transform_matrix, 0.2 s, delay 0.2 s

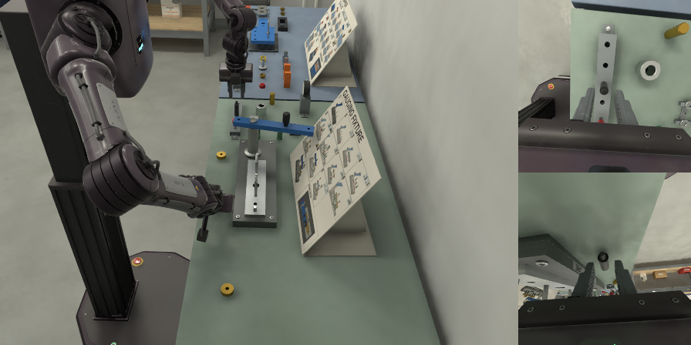R 305 -95 887, 6 71 -71, -100 9 0, 30. L 333 374 964, 0 18 -98, 100 0 0, 30. Base. Camera 416 -1001 1754, 0 77 -64, 100 2 3
right matrix: -0.060 -0.996 0.063 0.305 -0.703 0.087 0.706 -0.095 -0.709 -0.002 -0.705 0.887; gripper: 0.030
left matrix: 0.005 1.000 -0.001 0.333 0.985 -0.004 0.175 0.374 0.175 -0.002 -0.985 0.964; gripper: 0.030
base: 0.000 0.000 0.000

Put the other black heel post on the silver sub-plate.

right matrix: -0.066 -0.996 0.067 0.306 -0.703 0.094 0.705 -0.097 -0.708 -0.001 -0.706 0.878; gripper: 0.000
left matrix: 0.005 1.000 -0.001 0.333 0.985 -0.004 0.175 0.374 0.175 -0.001 -0.985 0.964
